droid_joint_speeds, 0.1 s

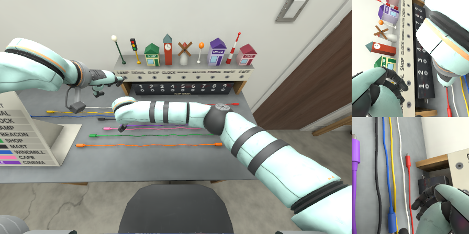R joints 84 -1 -71 72 57 -105 82, 509 156 33, 22 -37 -90, 86 52 0, 22, tips 13 15 91, 13 64 91, 5 37 63. L joints 99 92 -79 135 83 -65 43, 478 234 205, 30 29 -91, -71 71 -1, 30, tips 13 -10 91, 13 -68 91, 5 -37 62. Torso joints 194. Base. Head 0 46. Camera 169 2 501, 55 0 -83, 0 -100 0

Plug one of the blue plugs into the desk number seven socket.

[-0.09, 0.04, -0.08, 0.00, -0.10, 0.12, -0.02, 0.74, 0.008, 0.024, -0.004, 0.009, -0.019, 0.000, 0.000, 0.000, 0.000, 0.00, -0.01, 0.00, 0.00, 0.00, -0.01, 0.00, 0.63, 0.000, 0.000, 0.000, 0.000, 0.000, 0.000, 0.000, 0.000, 0.000, 0.000, 0.000, 0.000, 0.00, 0.00, 0.00]
